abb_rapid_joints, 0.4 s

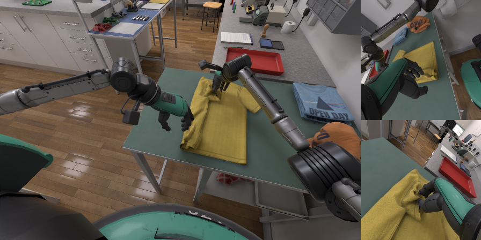R joints 53 6 -45 67 22 -68 36, 625 7 937, -1 10 -99, 99 11 0, 0, tips 17 46 122, 22 60 126, 4 56 125, -13 53 122, -28 54 109. L joints 49 67 -56 133 80 -59 -10, 343 106 1002, 0 0 -100, -36 93 0, 34, tips 15 -22 124, 21 -71 125, 4 -72 126, -12 -72 122, -28 -73 109. Torso joints 334. Base. Head 15 50. Camera 93 20 1383, 59 17 -79, 26 -97 -1
T_ROB_R: MoveAbsJ [52.7,5.9,-45.4,67.3,21.6,-68.1,36.0], vmax, fine, tool0;
T_ROB_R: g_MoveTo 0.0;
T_ROB_R: Set_thumb [17.3,45.7,121.5];
T_ROB_R: Set_index [21.7,60.5,125.6];
T_ROB_R: Set_middle [3.9,56.1,124.7];
T_ROB_R: Set_ring [-12.6,52.6,121.6];
T_ROB_R: Set_little [-27.7,54.4,109.4];
T_ROB_L: MoveAbsJ [49.4,67.0,-56.5,133.1,79.9,-58.7,-10.0], vmax, fine, tool0;
T_ROB_L: g_MoveTo 34.1;
T_ROB_L: Set_thumb [14.8,-22.2,124.4];
T_ROB_L: Set_index [21.3,-71.0,125.3];
T_ROB_L: Set_middle [4.0,-71.5,125.5];
T_ROB_L: Set_ring [-12.4,-71.7,121.8];
T_ROB_L: Set_little [-27.8,-73.4,109.1];
Set_torso [333.7];
Set_base [0.0,0.0,0.0];
Set_head [15.1,49.9];

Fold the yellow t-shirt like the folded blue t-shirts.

T_ROB_R: MoveAbsJ [50.2,9.6,-40.8,69.2,27.8,-64.9,32.7], vmax, fine, tool0;
T_ROB_R: Set_thumb [19.2,66.7,110.5];
T_ROB_R: Set_index [20.2,42.3,118.4];
T_ROB_R: Set_middle [4.4,49.5,121.6];
T_ROB_R: Set_ring [-12.6,53.2,121.6];
T_ROB_R: Set_little [-27.6,54.1,109.4];
T_ROB_L: MoveAbsJ [49.3,67.1,-56.5,133.1,79.9,-58.7,-10.0], vmax, fine, tool0;
T_ROB_L: g_MoveTo 34.2;
T_ROB_L: Set_thumb [14.9,-22.0,124.4];
T_ROB_L: Set_middle [4.0,-71.2,125.6];
T_ROB_L: Set_ring [-12.4,-71.6,121.7];
T_ROB_L: Set_little [-27.7,-73.3,109.0];
Set_base [0.1,-0.1,0.0];
